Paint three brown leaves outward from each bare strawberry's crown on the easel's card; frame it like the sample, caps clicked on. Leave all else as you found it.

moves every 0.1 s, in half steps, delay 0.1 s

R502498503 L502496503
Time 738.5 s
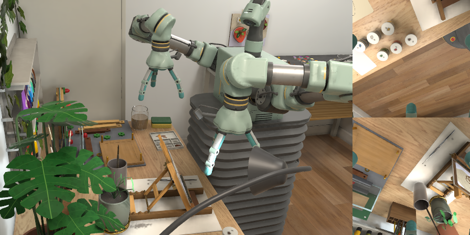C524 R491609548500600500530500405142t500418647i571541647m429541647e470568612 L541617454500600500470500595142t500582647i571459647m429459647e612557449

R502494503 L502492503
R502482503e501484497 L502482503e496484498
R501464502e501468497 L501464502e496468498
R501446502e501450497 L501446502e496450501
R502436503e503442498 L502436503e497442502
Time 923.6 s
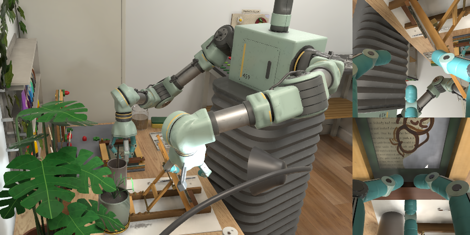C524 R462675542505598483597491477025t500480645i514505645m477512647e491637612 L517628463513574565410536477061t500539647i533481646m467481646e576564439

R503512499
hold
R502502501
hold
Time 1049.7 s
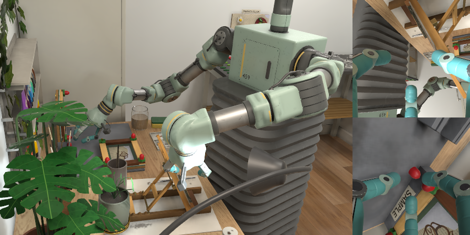C524 R410675578436575484427434482033t500475647i522512647m479512646e500639635 L517628463513574565410536477061t500539647i533481646m467481646e576564439

Rt500527484
Rt500525482
Rt500521482
Rt500516485
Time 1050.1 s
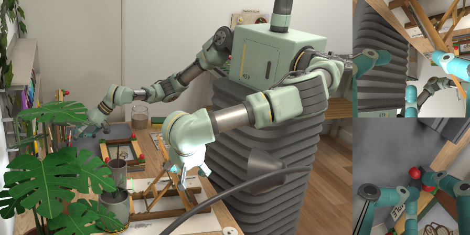C524 R410675578436575484427434482021t500507630i522512647m479512646e500639635 L517628463513574565410536477061t500539647i533481646m467481646e576564439

Rt500514486
Rt500513481
Rt500509488
Rt500504493
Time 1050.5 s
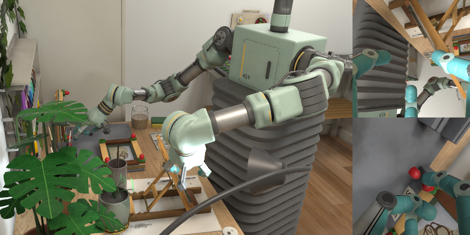C524 R410675578436575484427434482034t500526610i522512647m479512646e500639635 L517628463513574565410536477061t500539647i533481646m467481646e576564439

Rt500500496
hold
Rt500500497
R502498501t500500496
R494502498t500500496
R489508496
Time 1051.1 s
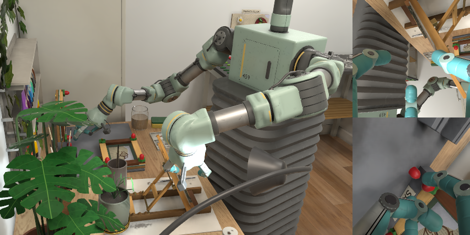C524 R410675578436575484427434482035t500528601i522512647m479512646e500639635 L517628463513574565410536477061t500539647i533481646m467481646e576564439

R483512494
R482512496
R482512496t500500501
R487512496
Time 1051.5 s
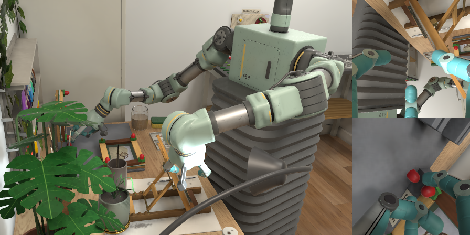C524 R407677577436575484427434482035t500527599i522512647m479512646e499639633 L517628463513574565410536477061t500539647i533481646m467481646e576564439

R489512496t500501502
R490512497t500501502
R492512498
R494512498
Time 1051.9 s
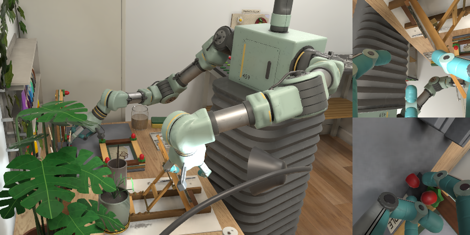C524 R405680576436575484427434482036t500528602i522512647m479512646e498639630 L517628463513575565410536477061t500539647i533481646m467481646e576564439

R496510499
R496510499
hold
hold
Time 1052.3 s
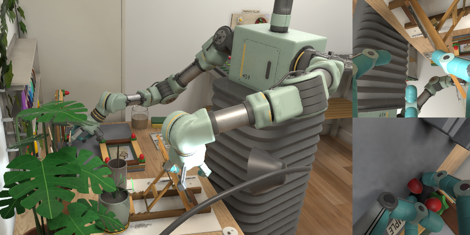C524 R403682576436575484427434482036t500529602i522512647m479512646e497639629 L517628463513575565410536477061t500539647i533481646m467481646e576564439

Rt500499502
R502498501t500499501
Rt500498500
Ri492495500m507496501
Rt500499501i493496501
Rt500500503i493496501m507496501
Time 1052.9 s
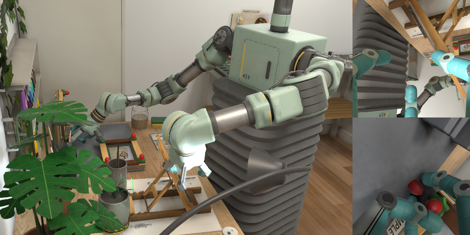C524 R403683576436575484427434482033t500527601i520512647m480512646e497639629 L517628463513574565410536477061t500539647i533481646m467481646e576564439

Rt500502504i492495499m508495499
Rt500502501i491495499m508496500
Rt500502498i491496499
Rt500501497i489496498m509497499
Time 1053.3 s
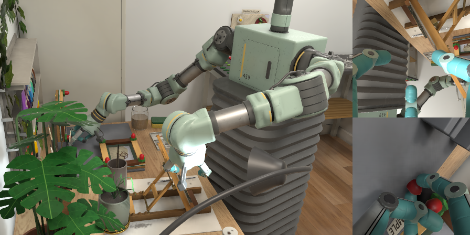C524 R404682576436575484427434482025t500529603i515507649m485507649e497639629 L517628463513575565410536477061t500539647i533481646m467481646e576564439

Rt500500499i488497496m512497497
Rt500499501
hold
hold
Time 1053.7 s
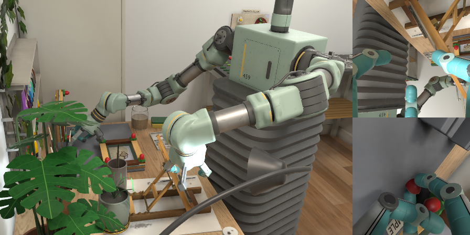C524 R404682576436575484427434482024t500529601i514506650m485506650e497639629 L517628463513574565410536477061t500539647i533481646m467481646e576564439

hold
R509502505
R516500509
R526500517
R533500521
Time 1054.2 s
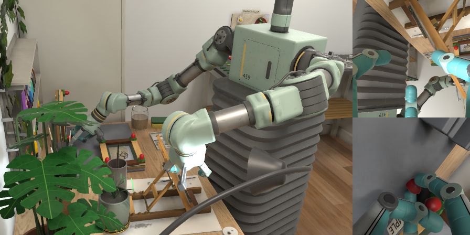C524 R404682576436575484427434482024t500528602i514506650m485507651e498639630 L517629463513574565410536477061t500539647i533481646m467481646e576564439

R539500523
R539500523
R539500521
R537500522
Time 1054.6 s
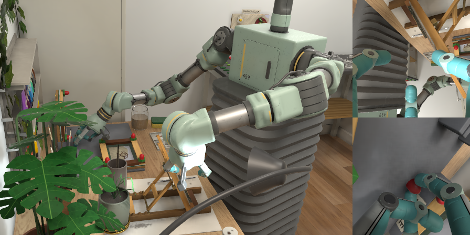C524 R410682580436575484427434482024t500528602i514506650m485507651e502640635 L517628463513574565410536477061t500539647i533481646m467481646e576564439

R537500522
R535500522
R531500516
R524502512
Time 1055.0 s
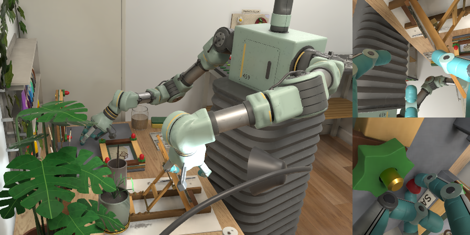C524 R416682583436575484427434482024t500528602i514506650m485507651e506641640 L517628463513574565410536477061t500539647i533481646m467481646e576564439

R516502509
hold
hold
hold
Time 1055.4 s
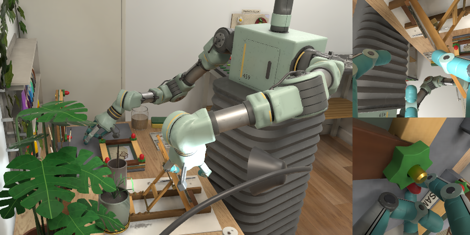C524 R418682585436575484427434482024t500528602i514506650m485507651e508641643 L517628463513574565410536477061t500539647i533481646m467481646e576564439

Ri507504500m493504500
Ri507504499
R502500501i507504499m493504499
Ri508504500m492504499
Ri503502501m495502500
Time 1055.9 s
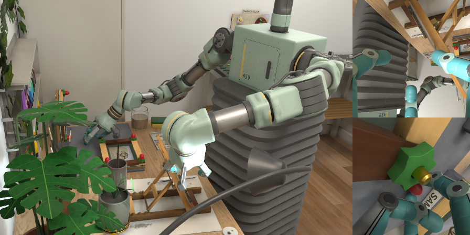C524 R419683585436575484427434482032t500528602i519509649m480511650e508641643 L517629463513574565410536477061t500539647i533481646m467481646e576564439

Ri501501499m499501499
Ri499501498m501500498
Ri500501498
Rm500501498
hold
Ri501501499
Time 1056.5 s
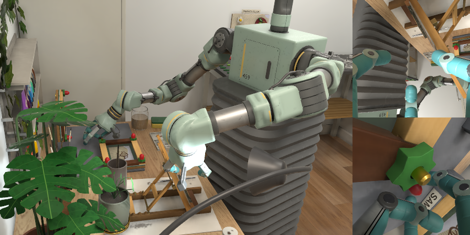C524 R418683585436575484427434482037t500528602i522512647m477512648e508641643 L517628463513575565410536477061t500539647i533481646m467481646e576564439

hold
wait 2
R502494501
R502482501
R502466501
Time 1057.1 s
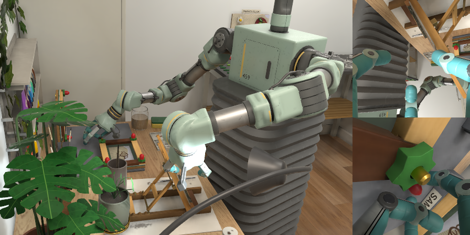C524 R418683585436575484427434482038t500528602i523513646m477513647e508641643 L517628463513574565410536477061t500539647i533481646m467481646e576564439

R502454501
R502454501
R502466501
hold
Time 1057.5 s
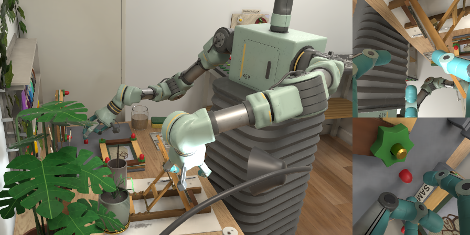C524 R418676585436575484427434482038t500528602i523513646m477513647e506640644 L517628463513574565410536477061t500539647i533481646m467481646e576564439

hold
hold
hold
R512486502t500488519i496498500m504498499
R520474504501500498500t500454542
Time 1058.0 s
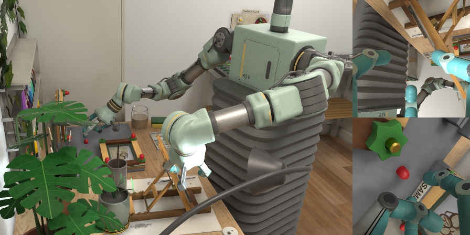C524 R418675585436575484427434482038t500528602i523513646m477513647e506639644 L517628463513574565410536477061t500539647i533481646m467481646e576564439

R518466504505500485500t500453540m503498500
R508468502508498469500t500466522
R492472498513498454500t500486506
R482478496513498445500
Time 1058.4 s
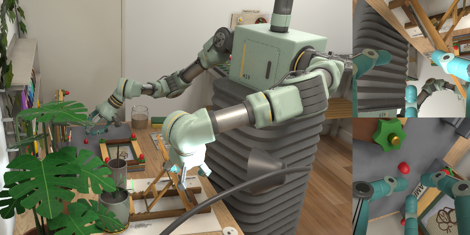C524 R421671586442580486422440480025t500483645i520511646m480511647e503637644 L517628463513575565410536477061t500539647i533481646m467481646e576564439

R477480495517498442500
R477480495515496442500t500498501
R479482493517496442500
R481486494513496445500
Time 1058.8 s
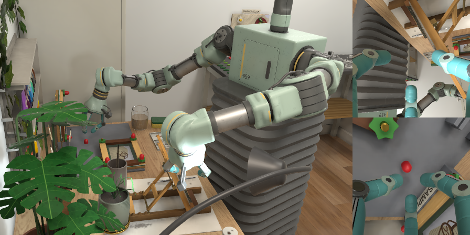C524 R418668585472596493408471475028t500479646i519511646m480511647e488627633 L517629463513574565410536477061t500539647i533481646m467481646e576564439

R489504496511498459500
R496522499505498477500
R502526501503500490500
hold
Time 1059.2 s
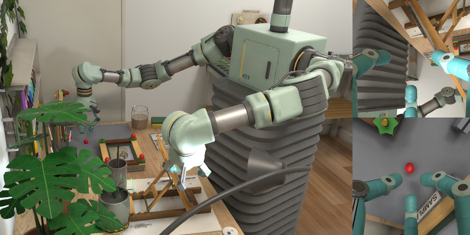C524 R415669584499600499404498472029t500478647i519511646m480511647e478618618 L517629463513574565410536477061t500539647i533481646m467481646e576564439

hold
R504496501
hold
R504500501
R504516501
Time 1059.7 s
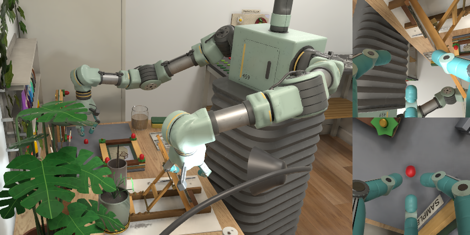C524 R415671584500600500404500472029t500478647i519511646m480511647e478619617 L517628463513575565410536477061t500539647i533481646m467481646e576564439

R504532501
R504540499
R504536499
R504530499
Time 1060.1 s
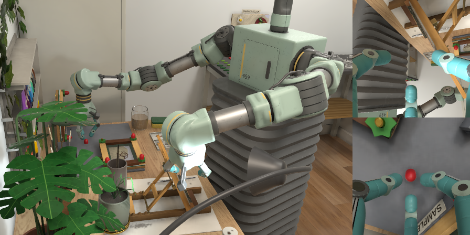C524 R415676585500600500404500473029t500478647i519511646m480511647e479620616 L517628463513575565410536477061t500539647i533481646m467481646e576564439

R504524499
R504514501
hold
R504498501
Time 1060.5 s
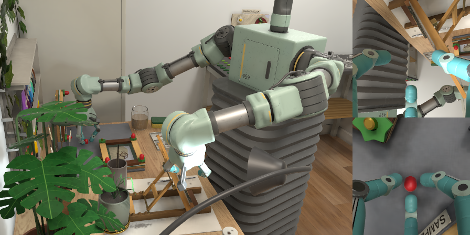C524 R415681584500600500404500473029t500478647i519511646m480511647e480621615 L517628463513574565410536477061t500539647i533481646m467481646e576564439

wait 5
R506494500
hold
hold
R504496501
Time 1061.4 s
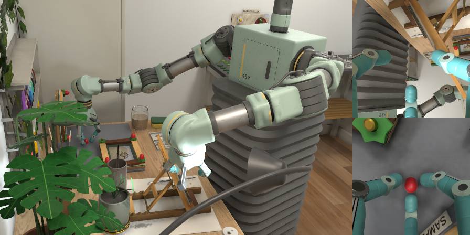C524 R416681584500600500404500473029t500478647i519511646m480511647e480622615 L517628463513574565410536477061t500539647i533481646m467481646e576564439

hold
Rt500504500i497498500m504498500
Rt500505500i496498500m505497500
Rt500505500i496498500m505497500
Rt500505500i496498500m505497500
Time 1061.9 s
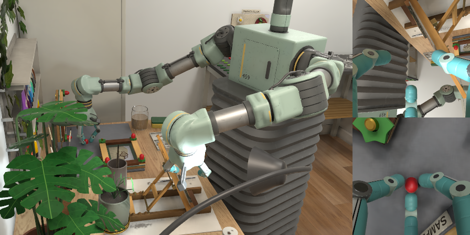C524 R416681584500600500404500473021t500482647i517509646m484509647e480622616 L517628463513574565410536477061t500539647i533481646m467481646e576564439

Rt500505500i496498500m505497500
Rt500505500i496498500m505497500
Rt500505498i494497497m507496496
Rt500514492i482490489m519489487
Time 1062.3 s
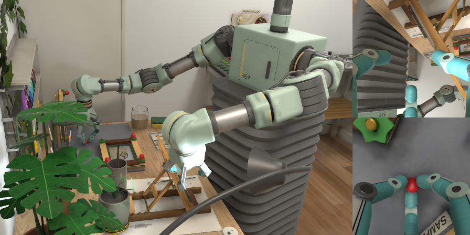C524 R416681584500600500404500473015t500486647i514508647m487507648e480622616 L517628463513575565410536477061t500539647i533481646m467481646e576564439

Rt500523485i472484478m529484476
Rt500525483i470482475m531482474
Rt500524485
Rt500523485i470483476m529483476
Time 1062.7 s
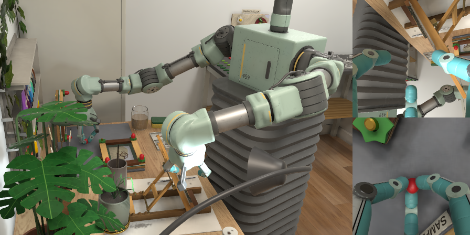C524 R416681584500600500404500473011t500488646i513508646m489507646e480622616 L517628463513574565410536477061t500539647i533481646m467481646e576564439

hold
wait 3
R504484501
R504468501
R506444500
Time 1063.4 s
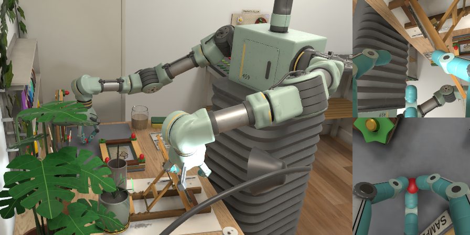C524 R416680584500600500404500472011t500488646i513508646m489507646e480622616 L517628463513574565410536477061t500539647i533481646m467481646e576564439

R514430496
R543432483
R575446470
R601466461
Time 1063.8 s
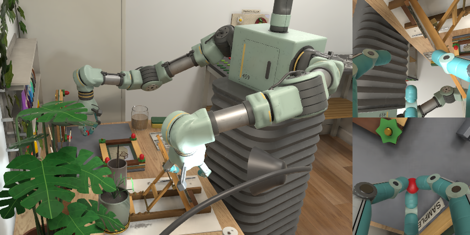C524 R419670583499600499404499472011t500488646i513508646m489507646e479620619 L517628463513574565410536477061t500539647i533481646m467481646e576564439

R601478461
R574488473
hold
R511498497
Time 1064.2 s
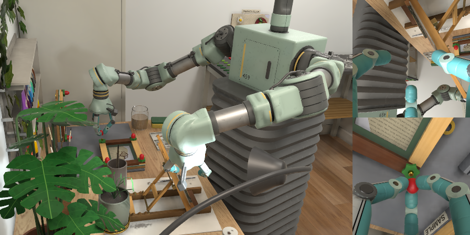C524 R434666577499600500404499472011t500488646i513508646m489507646e483623626 L517628463513574565410536477061t500539647i533481646m467481646e576564439

hold
hold
hold
hold
R504502501
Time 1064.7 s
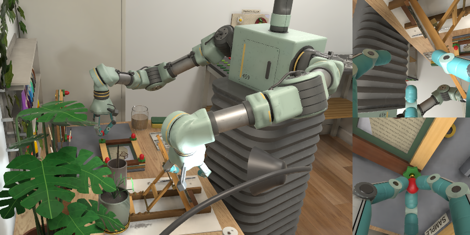C524 R435666577500600500404500473011t500488646i513508646m489507646e483623627 L517629463513574565410536477061t500539647i533481646m467481646e576564439

R502510501
R502516501
R502516501e509518484
R504514499
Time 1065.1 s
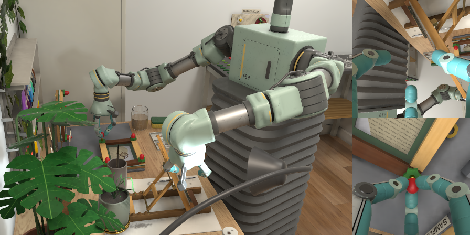C524 R434669577500600500404500473011t500488646i513508646m489507646e483624626 L517628463513575565410536477061t500539647i533481646m467481646e576564439

R504514499
R504512499
R502512501
R502512501
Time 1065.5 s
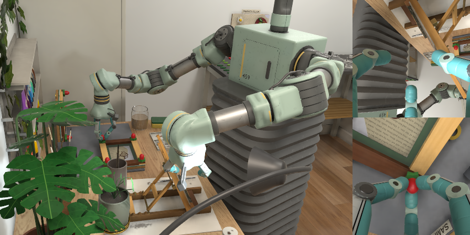C524 R435672577500600500404500473011t500488646i513508646m489507646e485626625 L517628463513574565410536477061t500539647i533481646m467481646e576564439

R502512501
R504514501
R504518501
hold
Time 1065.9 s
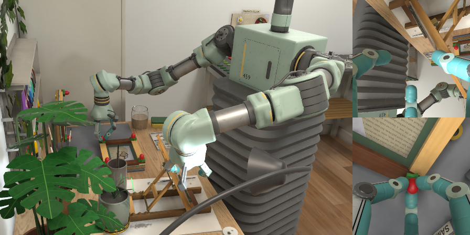C524 R434673577499600499404499473011t500488645i513508645m489507646e485627625 L518628463513575565409536477061t500539647i533481646m467481646e576564439

hold
R504510501
R504504501
R504498501
R504494501
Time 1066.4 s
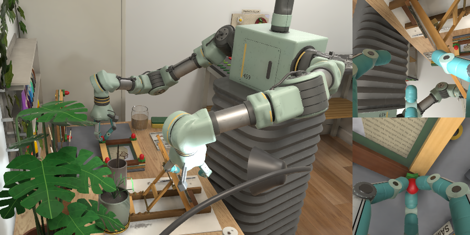C524 R434673577499600499404499473011t500488645i513508645m489506646e485627625 L518629463513574565410536477061t500539647i533481646m467481646e576564440

R504488501
R504484501
R504482501
hold
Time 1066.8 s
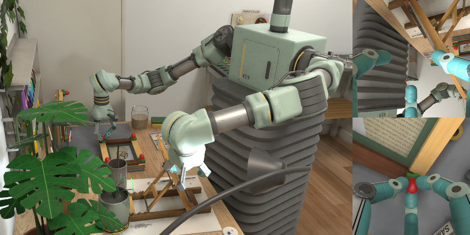C524 R435672577500600500404500472011t500488645i513508645m489506646e485627625 L517629463513574565410536477061t500539647i533481646m467481646e576564439

hold
hold
hold
R502500501t500512494i484491491m516491490
R502504501t500501500i499500500m501500500
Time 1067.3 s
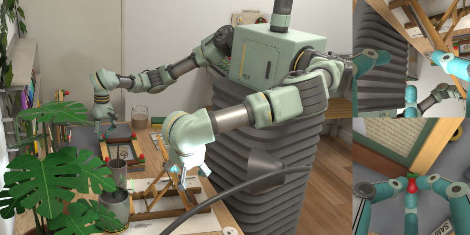C524 R435671577500600500404500473011t500487645i513508645m489506646e485626626 L517628463513574565410536477061t500539647i533481646m467481646e576564439

R502504501t500499500i501501500m499501500
Rt500498499i502501499m498501499
Rt500497499i502501499m498501499
Rt500494500i504502500m494503500
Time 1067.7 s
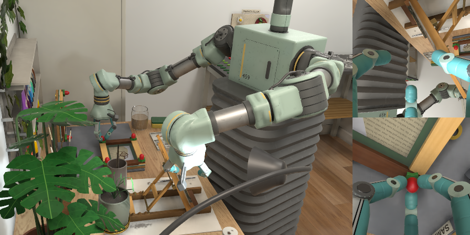C524 R434672577500600500404500472017t500485646i515509646m486508646e485626625 L517628463513575565410536477061t500539647i533481646m467481646e576564439

Rt500494501i504502501
R504494499
R504478501
R504458501m499501500
